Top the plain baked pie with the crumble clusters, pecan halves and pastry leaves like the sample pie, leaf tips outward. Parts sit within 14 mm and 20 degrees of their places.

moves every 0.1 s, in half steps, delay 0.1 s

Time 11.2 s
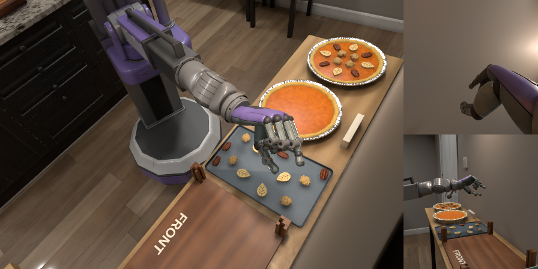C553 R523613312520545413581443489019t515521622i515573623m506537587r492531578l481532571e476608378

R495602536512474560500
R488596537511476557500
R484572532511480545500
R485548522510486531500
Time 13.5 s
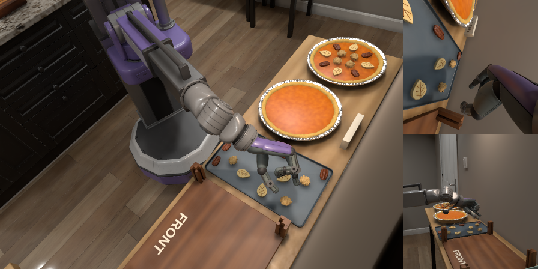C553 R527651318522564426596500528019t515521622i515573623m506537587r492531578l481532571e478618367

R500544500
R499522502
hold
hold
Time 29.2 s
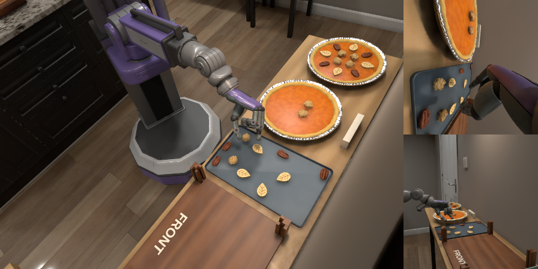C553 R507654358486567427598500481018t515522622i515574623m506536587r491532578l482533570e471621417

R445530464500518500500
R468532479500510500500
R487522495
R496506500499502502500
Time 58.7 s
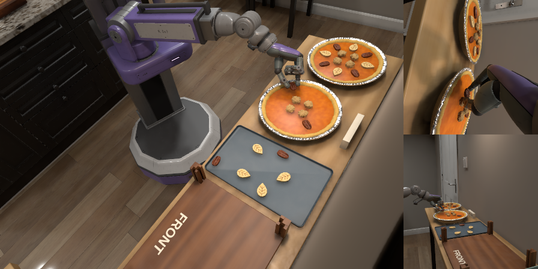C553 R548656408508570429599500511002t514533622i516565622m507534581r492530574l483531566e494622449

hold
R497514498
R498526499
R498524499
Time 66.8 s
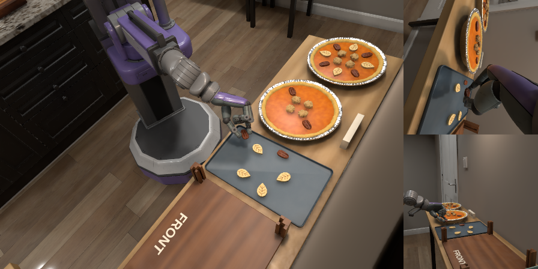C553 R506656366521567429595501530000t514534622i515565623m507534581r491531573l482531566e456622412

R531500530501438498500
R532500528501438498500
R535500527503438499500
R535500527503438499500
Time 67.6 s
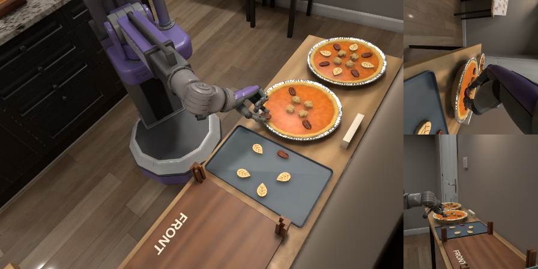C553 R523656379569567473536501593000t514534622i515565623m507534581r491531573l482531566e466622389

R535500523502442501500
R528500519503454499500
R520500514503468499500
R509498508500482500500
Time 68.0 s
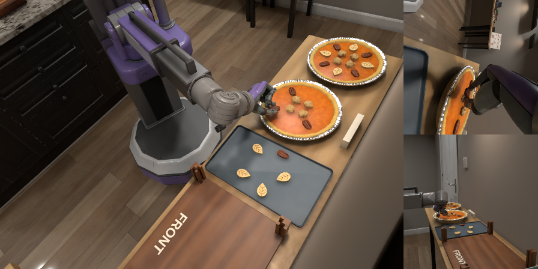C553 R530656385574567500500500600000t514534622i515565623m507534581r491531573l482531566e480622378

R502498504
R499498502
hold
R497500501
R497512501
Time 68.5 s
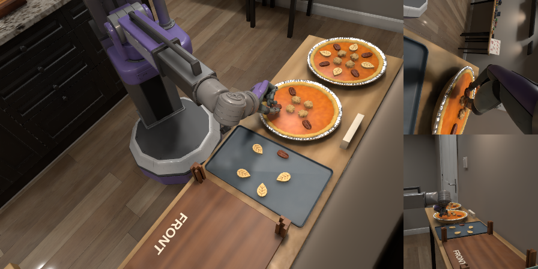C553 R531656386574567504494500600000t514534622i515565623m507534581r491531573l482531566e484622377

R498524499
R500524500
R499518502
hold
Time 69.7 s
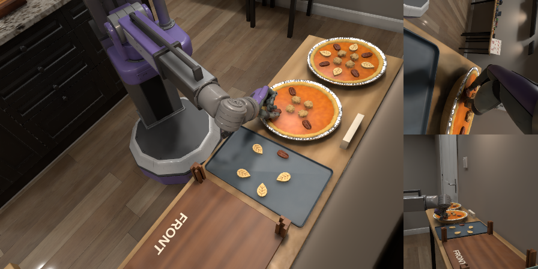C553 R531662386574567504495500600000t514534622i515565623m507534581r491531573l482531566e484627377

Rr500499500l500499500
R500498500499500502500t500499500i500502500r500499500l500499500
R500496500499500502500t500498500i500502500
R498484499t500496500i500504500
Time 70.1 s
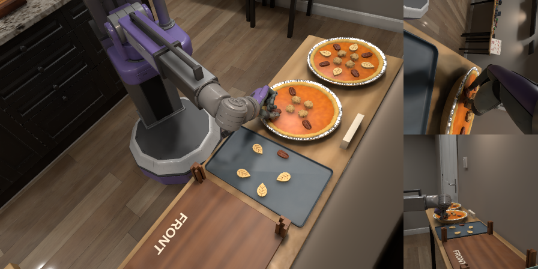C553 R531662386573568504495500600002t514533622i515567623m507534581r491530574l481531566e484626377

R496474495500504500500t500494500i500503500m500501503r500501502l501501502
R497474477500518500500i500501500r500501503
R497480457499532497500t501497500m500501503l501501502
R497488441500544496500m500501503r500500502l500501502
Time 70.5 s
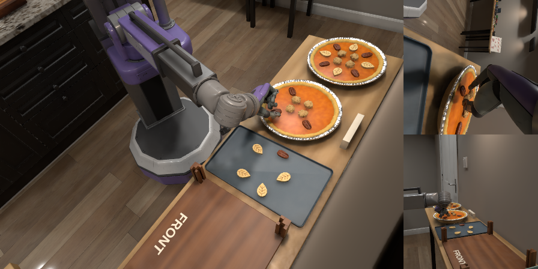C553 R531658383572569500500500600009t514528622i515570623m507535584r492531575l482531567e483623376

R496494431499554495500t501499500l500501502
R496498426499558495500r500500501
R498500427498558496500l500500502
R499506430498554496500
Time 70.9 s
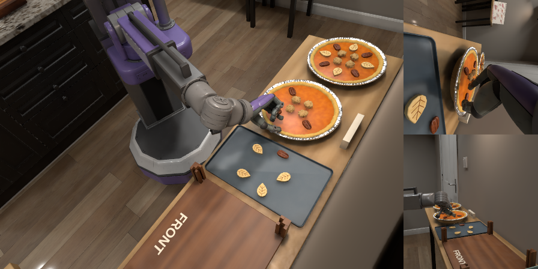C553 R531657368570567474536499593011t515527622i515569623m507536586r492531578l482532569e476622376

R498514439496548495500
R500522456495536497500
R499524474497524498500
R498516487498512499500
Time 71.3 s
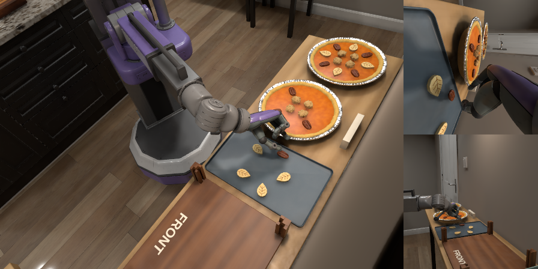C553 R531660355558565451565500576011t515526622i515569623m507536586r492531578l482532570e473626378

hold
R497500501
hold
Rt500498500i500502500
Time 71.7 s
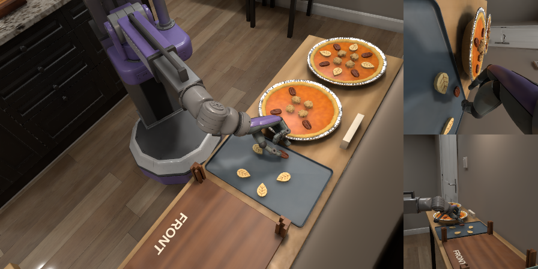C553 R531662353556564448569500573011t515526622i515569623m507536586r492531578l482532570e473628379

R494502499500506500500t500497500
R490506494500510500500
R491514495
R495518497500504500500
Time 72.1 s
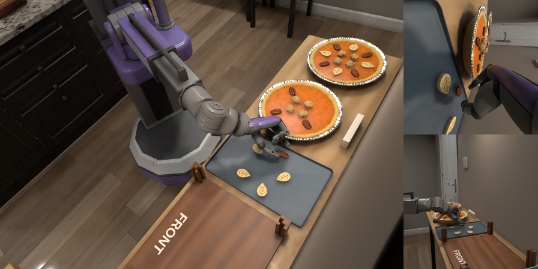C553 R530663352554565446571500570014t515524622i515571623m507536587r492531578l482532570e472629380

R497516501
R497512501
R496504500
R493500496
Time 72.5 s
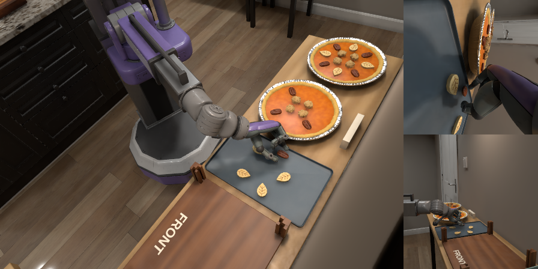C553 R530667351553565445573500569015t515523622i515571623m507536587r492531578l482532570e472632380

R489498491
R485498489
R487496490
R490498494
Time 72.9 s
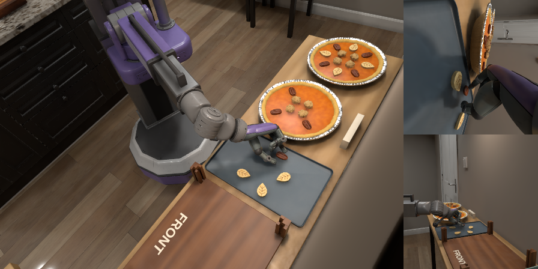C553 R528667350553565445573500569015t515523622i515571623m507536587r492531578l482532570e470632378

hold
R497502501
R501506503
R502510504
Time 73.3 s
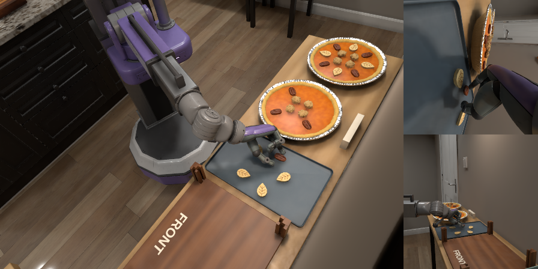C553 R527667349553565445573500569015t515523622i515571623m507536587r492531578l482532570e470632378

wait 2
R499500502
hold
Rt502502500i500499500
Rt502506500i500496500
hold
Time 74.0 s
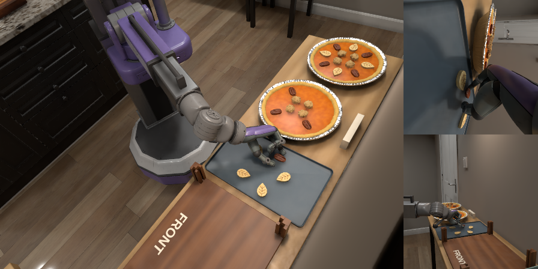C553 R528669349553564444573500569016t514523622i515571623m507536587r492531578l482532570e470634378

Ri500495499
Rt502505500i501494499
hold
Rt502505500i500501500
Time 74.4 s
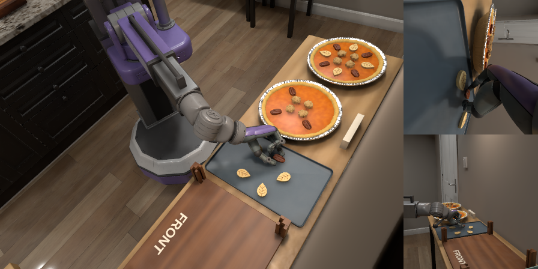C553 R528669349552565444573500569008t513527622i515565622m507536587r492531578l482532570e470634378

Rt502505500
Rt501505500
Rt502505500
Rt502505500i500503501
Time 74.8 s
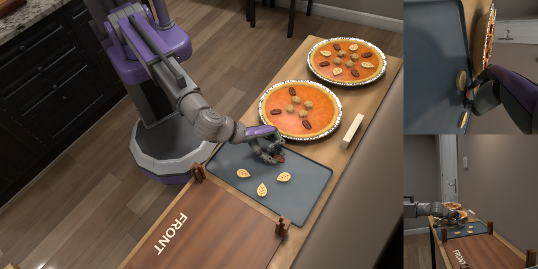C553 R528669349553565444573500569004t513532622i515565622m507536587r492531578l482532570e470634378

Rt502505500i500505501
Rt502506499
Rt502506500
Rt502505500
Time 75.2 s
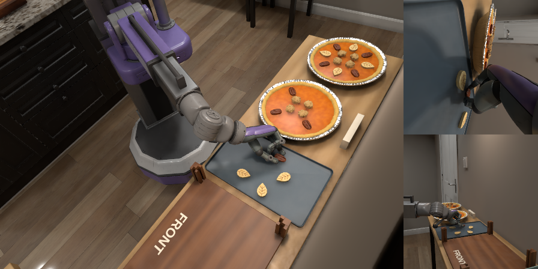C553 R528669349553565444573500569002t513536622i515570623m507536587r492531578l482532570e470634378

Rt502505500
Rt502506499
Rt502503499i500495500
Rt502504498i500493499m500499498r500500498l501500499
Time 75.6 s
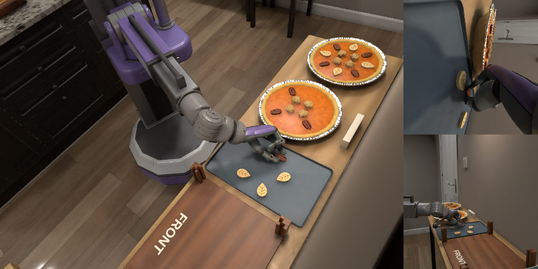C553 R527669349553564444573500569001t513538623i515571623m506536587r492531578l482532570e470634378

Rt502505498m500498496r500499496l501500498
Rt502505498l501500497
Rm500498496r500499496
hold
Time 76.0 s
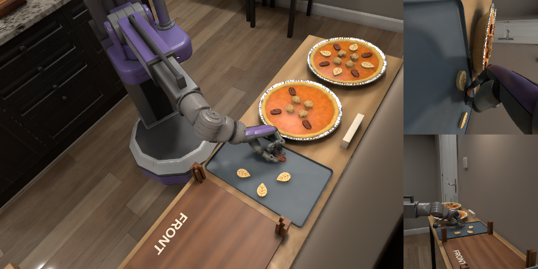C553 R528669349553565445573500569000t513538622i515568623m506536585r492531575l482532568e470634378

R500496500
R500482500
R502466504500496500500
R515446518500488500500
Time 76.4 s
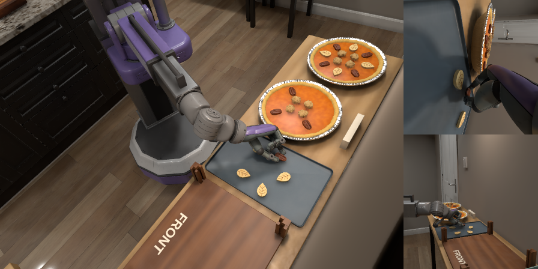C553 R528667349553565445572500569000t514537622i515568623m506535583r492530574l482532567e470633378

R532436537500476500500
R551446555501464498500
R564464565501456498500
R570482568500452500500
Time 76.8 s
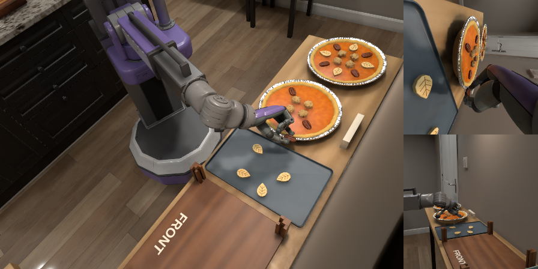C553 R536656359563565457557500582000t514538622i515568623m506535582r492530574l482532567e476623378

R572492571500450500500
R574498572501450498500
R572500571501452498500
R571500569501452498500
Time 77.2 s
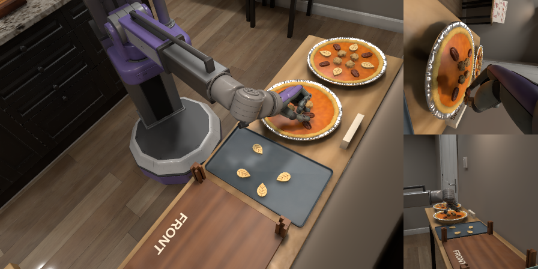C553 R552654375574565481524500597000t514538622i515568623m507535582r492530574l482532567e493621377

R567500564501454498500
R552506550500464500500
R534510533500478500500
R513508517501488498500
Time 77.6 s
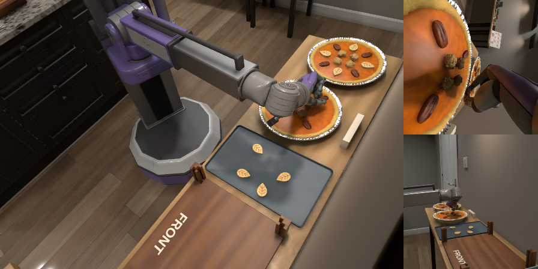C553 R565656389576565503495501600000t514538622i515568623m507535582r492530574l482532567e512622377

R501502505
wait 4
R497496501
hold
hold
R496496500
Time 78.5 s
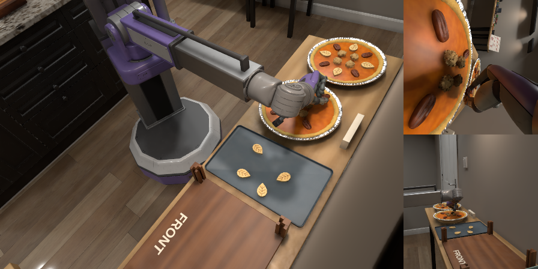C553 R567656390577564506492500600000t514538622i515568623m507534582r492530574l482532567e515623378

hold
R497498501
R497510501
R497524501
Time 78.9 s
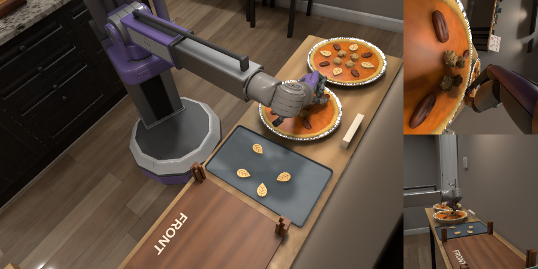C553 R566657390577564506492500600000t514538622i515568623m507534582r492530574l482532567e515623378

R497524501
R497516501
R497506501
hold
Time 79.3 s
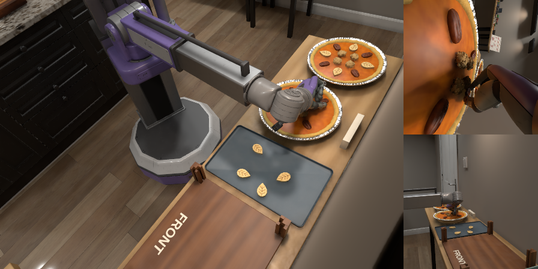C553 R566662390577564506492500600000t514538622i515568623m507534582r492530574l482532567e515627378

hold
R497496501501500503500t500504499i501497500l501500500
Rt500501500i500499500
R498496499499500502500t500499500i500501500r500500501l500500501
R497496501499500502500r500500501l500500501
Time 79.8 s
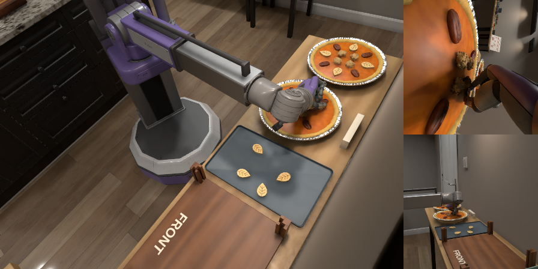C553 R566662390576565506492500600000t514537623i515568623m506534582r492530574l482532566e515627377

Rt500499500i500501500r500501500
R497494501501500503500t500499500i500501500r500500499
R498484499t500497500i500503500
R493474496500504500500t501492500i500507500m500501502r500500501l500500501
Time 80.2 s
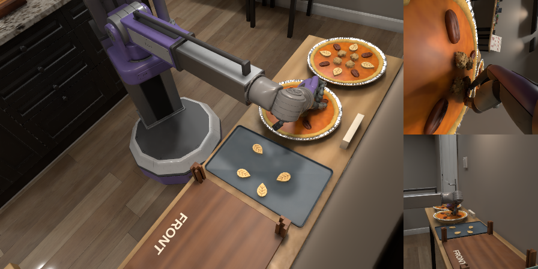C553 R566661390575566506492500600001t514536623i515569623m507534582r492531574l482532567e516627377

R478474483498518499500t501487499i500509500m500501503r500500502l500501502
R463478467500532500500i500506500r500501503
R451486453500544500500i500502500m500501503l500501502
R445494443499552497500t500497500i500499500
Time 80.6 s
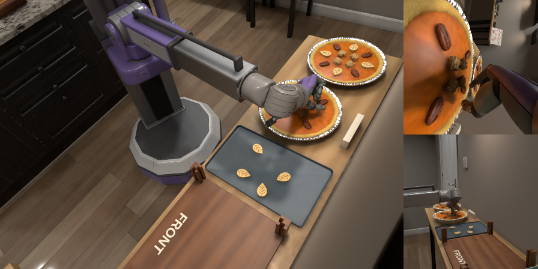C553 R563657386575567497505500600017t515525622i515577623m507535584r492531576l482532568e509622378

R442498441499556497500i500498500l501500502
R443498442498556499500i500497500
R444496440498556499500
R444496438498556499500i500497500
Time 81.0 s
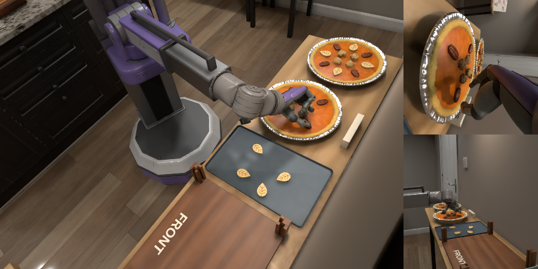C553 R551657372568566468543500590019t515522622i515576623m507536586r492532578l482532570e492623381

R444498438498558499500r499500500
R444498438498558499500
R445498439498558499500
R447498440497556501500
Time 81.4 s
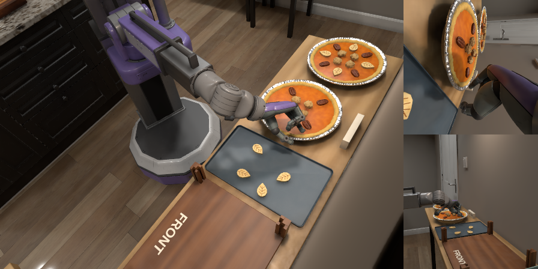C553 R539656357549566443576499565018t515522622i515573623m507536586r491532578l482532571e480623386

R446496437497556501500
R447496435497556501500
R447498435498558499500
R449500436497556501500
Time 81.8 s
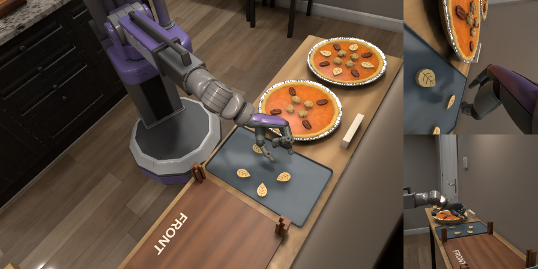C553 R528656342522565428596500529018t515522622i515573623m507536586r491532578l482532571e476623389

R452504438497552501500
R457512446497546501500
R469520461497534501500
R483524477497522501500
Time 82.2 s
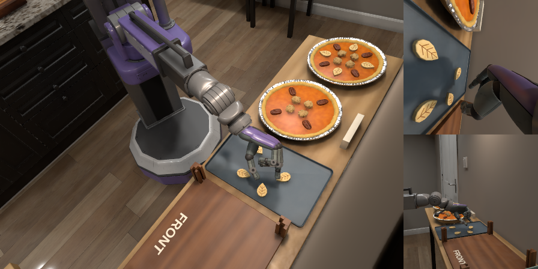C553 R517658329494565424600500492018t515522622i515573623m507536586r491532578l482532571e477624387

R492518491
R497506498
R497498501
hold
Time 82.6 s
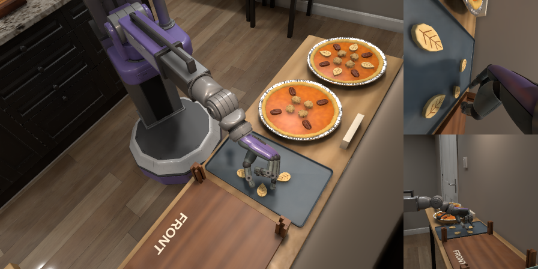C553 R514662325486564425598500482018t515522622i515573623m507536586r491532578l482532571e479628386

R497500501
R497516501500504500500
R500532500500506500500
R500532500
R499522502
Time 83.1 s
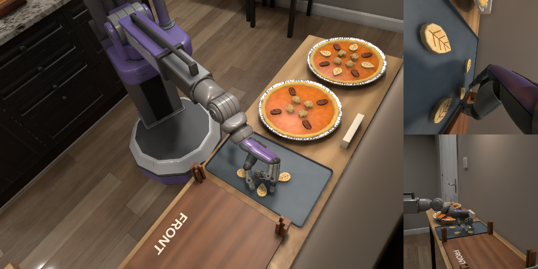C553 R514666325484564425598500479018t515522622i515573623m507536586r491532578l482532571e480631387

R497510501
R499502502
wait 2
Rt501502500i500499500
Rt501505500i500495500
hold
